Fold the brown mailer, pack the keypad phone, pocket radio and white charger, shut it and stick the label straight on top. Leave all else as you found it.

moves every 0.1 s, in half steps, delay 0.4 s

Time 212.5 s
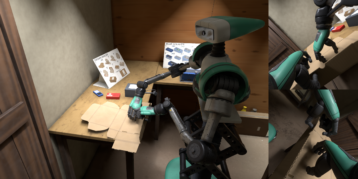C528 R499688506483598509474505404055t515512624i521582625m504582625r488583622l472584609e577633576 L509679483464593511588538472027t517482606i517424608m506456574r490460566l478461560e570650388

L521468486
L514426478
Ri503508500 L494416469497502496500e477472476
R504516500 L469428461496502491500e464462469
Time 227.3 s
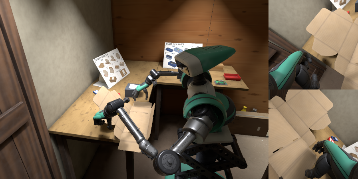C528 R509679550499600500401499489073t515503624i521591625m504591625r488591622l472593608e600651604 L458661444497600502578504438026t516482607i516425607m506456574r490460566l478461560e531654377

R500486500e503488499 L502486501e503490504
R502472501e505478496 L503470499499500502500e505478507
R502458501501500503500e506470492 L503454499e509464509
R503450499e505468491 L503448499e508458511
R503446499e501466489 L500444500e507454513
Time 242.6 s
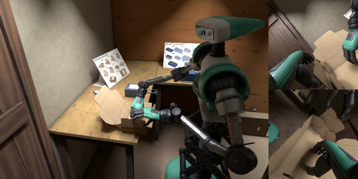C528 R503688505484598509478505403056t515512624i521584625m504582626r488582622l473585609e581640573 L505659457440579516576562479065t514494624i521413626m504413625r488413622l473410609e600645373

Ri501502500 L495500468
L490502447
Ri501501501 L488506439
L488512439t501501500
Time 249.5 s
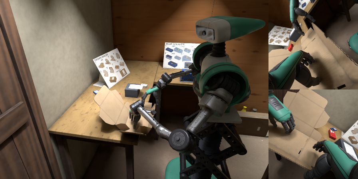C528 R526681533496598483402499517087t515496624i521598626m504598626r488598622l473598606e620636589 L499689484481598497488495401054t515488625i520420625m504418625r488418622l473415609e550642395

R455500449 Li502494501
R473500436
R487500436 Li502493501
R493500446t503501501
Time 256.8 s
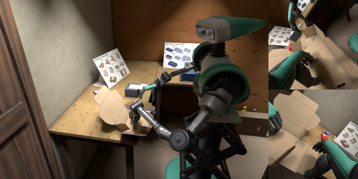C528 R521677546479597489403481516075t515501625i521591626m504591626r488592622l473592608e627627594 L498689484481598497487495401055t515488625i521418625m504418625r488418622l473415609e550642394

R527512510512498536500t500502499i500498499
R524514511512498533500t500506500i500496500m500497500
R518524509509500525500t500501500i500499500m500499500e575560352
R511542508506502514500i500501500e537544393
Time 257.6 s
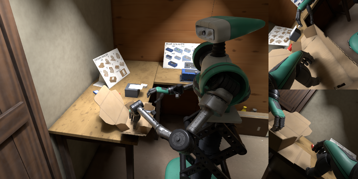C528 R531680549434575504425434506060t515510625i521585625m504586625r488588622l473589609e661639564 L498689484481598497488495401055t515488625i521418625m504418625r488418622l473415609e550642394

R454504509
R467490507
R486476504
R497458501
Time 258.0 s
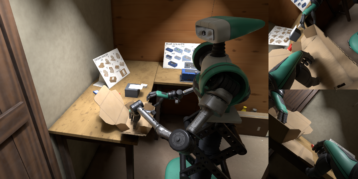C528 R530687550430571505429430504064t515507624i521587625m504586625r488588622l473589609e658642562 L498689484481598497487495401055t515488625i521418625m504418625r488418622l473415609e550642394

R496446495500500496500 Li501489500
R492436485499500493500
R489430474499500493500
R488430459500500491500
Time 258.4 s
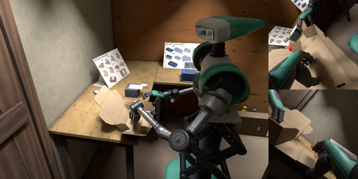C528 R522686552430572505429430505065t515507624i521587625m504586625r488588622l473589609e654646560 L498689484481598498487495401055t515488625i521418625m504418625r488418622l473415609e550642394

R485434447500500491500
R485444435499500490500 Li502492500
R482452427499500493500t501502500e442532498 Li502493500
R484464421e445550475 Li502494500
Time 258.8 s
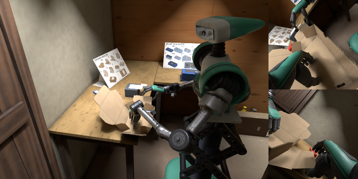C528 R521673548433574505426433505066t515506624i521587625m504586625r488588622l473589609e649638576 L498689484481598497487495401056t515488625i521417625m504418625r488418622l473415609e550642395

R483474418
R484488423t502502501 Li502495501
R485496435 Li502495501
R492500460 Li502496501
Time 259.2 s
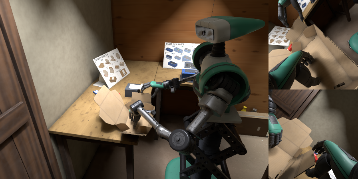C528 R519660535438578505422437505066t514506624i521587625m504586625r488588622l473589609e638639581 L498689484481598498487495401057t515488625i521415625m504418625r488418622l473415609e550642395

R497500489 Li502496500
R502502522498500499500t503501500 Li502497500
R504502548
R506506560t503500499e524454552 Li502498501
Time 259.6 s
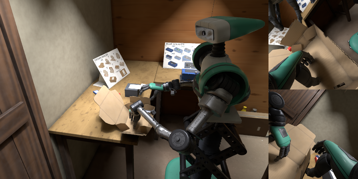C528 R516657519438578505422438505065t514507625i521587625m504586625r488588622l473589609e629651570 L498689484481598498488495401057t515488625i521416626m504418625r488418622l473415609e550642395

R510510562t502499499
R509516559 Li502499501
R508520557t501498500 Li502499500
R508524552501500503500t500498500
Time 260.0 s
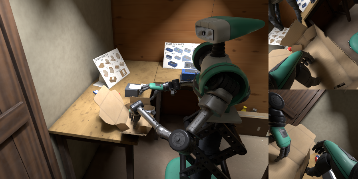C528 R516657520438578505422438505063t515508625i521587625m504586625r488588622l473589609e631649573 L498689484481598498488495401057t515488625i521416625m504418625r488418622l473415609e550642395

R507526547t499499500
R506528540501500503500t498500500 Li502499500
R505526532500502504500 Li502500500
R508520532e523488499
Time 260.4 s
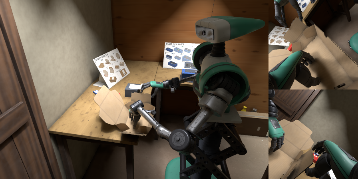C528 R519660534438578504422438505064t517508624i521587625m504586625r488588622l473589609e637639582 L498689485481598498488495401056t515488625i521417626m504418625r488418622l473415609e550642395

R512514536e523476508
R515510549e527468510 Li502501501
R514506555e530468507
R509504539e519480503
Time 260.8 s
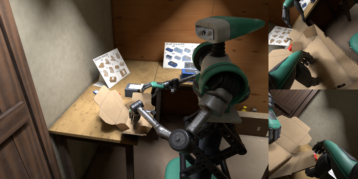C528 R520665543436576504424436505065t515507624i521587625m504586625r488588622l473589609e644635582 L498689485481598498488495401056t515488625i521416625m504418625r488418622l473415609e550642395

Re507494499 Li501501501
R498500504 Li501502501
R497500501
hold
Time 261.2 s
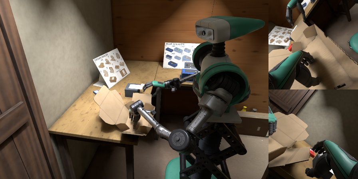C528 R524667553435576504424435506065t515507624i521587625m504586625r488588622l473589609e649629584 L498689485481598498488495401056t515488625i521417625m504418625r488418622l473415609e550642395

Re513522475
Re527540451
Re527544442 Li502502500
Re521538443
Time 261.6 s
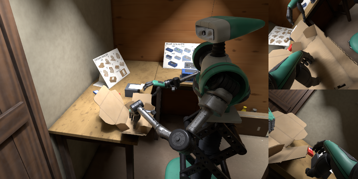C528 R524667555435576505424435506065t515507624i521587625m504586625r488588622l473589609e650628584 L498689485481598498488495401056t515488625i521417626m504418625r488418622l473415609e550642395

Re518534446
Re514532449
Re510528451
Re507524454
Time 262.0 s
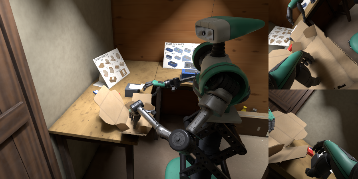C528 R524668555435576505424435506065t515507624i521587625m504586625r488588622l473589609e654634576 L499689485481598498488496401056t515488625i521417626m504418625r488418622l473415609e550642395

Re506522455
Re503522456
Re501520455 Li501503501
Re500518457
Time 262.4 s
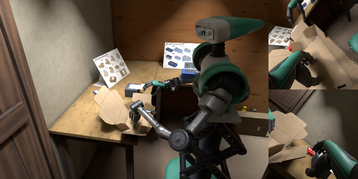C528 R524668555435576505424435506065t515507624i521587625m504586625r488588622l473589609e657641565 L498689485481598498488495401056t515488625i521417625m504418625r488418622l473415609e550642395

R496500503502496496500t500504500i500496500m500496500r500497500l500496500e496512478 L501514494t500496500i500505500m500504500r500504500l500505500
R492502511504488484500t500506500i500497500m500499499r500496500 L501502494t500491500i500510500m500510500r500509500l500510500
R486500517504482472500t500501500i500499500m500499500r500500499l500498500 L501484494t500498500i500501500m500501500r500505500l500505500
R483500523504480468500t500503500i500498500m500499500r500498500l500499500 L497458496t501488498i500507499m500503499r500505500l500504500
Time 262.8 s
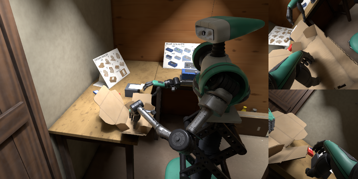C528 R524667555435576505424435506065t515507624i521587625m504586625r488588622l473589609e658645556 L498689485481598498488495401056t515488625i521417625m504418625r488418622l473415609e550642395

R486500522504480468500t500500501r500499500 L497440494498500499500t502474494i500513497m500506498r500504500l500504500
R489500521504478471500l500499500 L493446476499502497500t500501500i500501500m500501500r500501500l500501500
R488500518504476471500 L486456458502502496500t499503502i500502501m500504501r500503500l500503500
R486502517505474473500 L483462452503504495500t499502501i500501500m500501500
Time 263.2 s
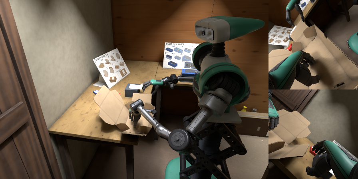C528 R522668557446584501416446497059t515510624i521585625m504585625r488585622l473586609e654644563 L499686484481598496488493401045t515483625i521422626m504423626r488424622l473423609e550641394

R487502516504472475500t500500499e436408572 L478462452502506492500t500503500i500501500m500501500r500501500l500501500
R491504513502470479500e440420552 L473464458503508490500t500501500i500501500m500502500r500501500l500501500
R493504512502468483500e447438535 L468468462505510487500
R495506509502466488500e461470518 L468476471506510485500
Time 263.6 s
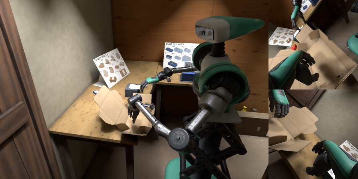C528 R520669561466594496408466480057t515511625i521583625m504583625r488584622l473585609e642629588 L497675478483598497486494401035t515477624i521427626m504427625r488427622l473425609e548638391

R496506507500466491500 L466480479506512485500
R499506502498464495500 L465486488506512485500
R501508498497462496500 L468490492509512484500
R499508497496462498500 L470492493509512484500
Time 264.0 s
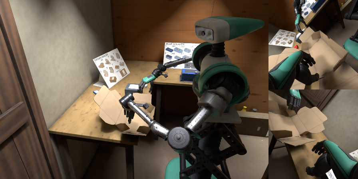C528 R519670564482598494411481458057t515511624i521583625m504583625r488584622l473585609e629612600 L491668469491600501479499402033t515477624i521429625m504429625r488429622l473427609e546633388

R500508496496462500500 L470496493506512485500
R501508494496462503500 L473506495505510487500
R503508495496462503500 L481516497505508491500
R503508495496462503500 L490526497
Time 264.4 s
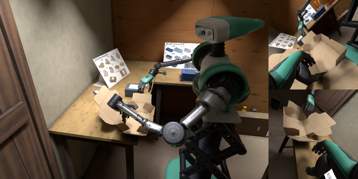C528 R519671564487599490423484438057t515511624i521583625m504583625r488584622l473585609e624616599 L485665467501600507472507404033t515477624i521429625m504429625r488429622l473427609e540631394

R502508496496464503500 L498532499
R503508495496464503500 L501534498
R503508495496462503500 L500532500
R502508496496462503500 L500530500
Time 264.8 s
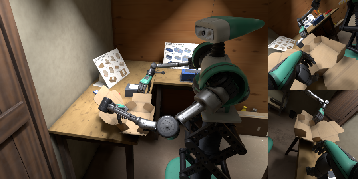C528 R519673563490598484444481420057t515511624i521583625m504583625r488584622l473585609e618624596 L480666466511599511466515407033t515477624i521429625m504429625r488429622l473427609e535629401

R502506496496468503500 L500526500
R502502496499482502500
R501500498 L503504499
L503500499
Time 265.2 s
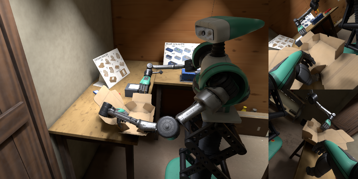C528 R520675562493597478472477407057t515511624i521583625m504583625r488584622l473585609e610630593 L480674466512599511465515407033t515477624i521429625m504429625r488429622l473427609e536630403

hold
hold
hold
hold
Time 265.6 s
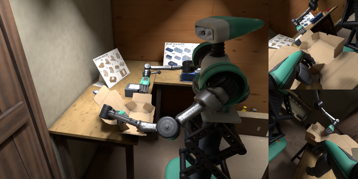C528 R520676561495597476483476404057t515511624i521583625m504583625r488584622l473585609e605631591 L480677466512599511465515407033t515477624i521429625m504429625r488429622l473427609e536631403

hold
L500498500t500496500i500504500m500504500r500504500l500504500
Lt500495500i500505500m500505500r500505500l500505500
R501498498 L501498498500502500500t500495500i500505500m500505500r500505500l500505500
Lt500496500i500505500m500505500r500505500l500505500
Lt500496500i500505500m500505500r500505500l500505500
Lt500496500i500505500m500505500r500505500l500505500
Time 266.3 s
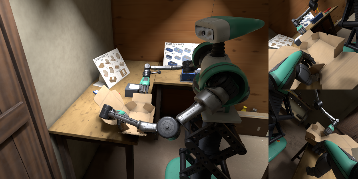C528 R520676561495597476483476404057t515511624i521583625m504583625r488584622l473585609e605631591 L480677466511599511465514407032t515477624i521430625m504430625r488429622l473428609e536631403

Lt500496500i500505500m500505500r500505500l500505500
Lt500496500i500505500m500505500r500505500l500505500
Lt500496500i500505500m500505500r500505500l500505500
L500500500499498502500t500495500i500506500m500505500r500505500l500505500
